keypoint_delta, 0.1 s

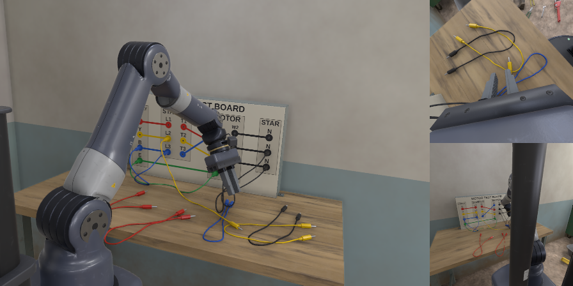R 79 397 982, 38 86 -33, -65 0 -76, 19. Base. Camera 503, 1 25 97, 100 -5 0

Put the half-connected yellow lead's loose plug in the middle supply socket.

R508532484494501492489501497 B500500500
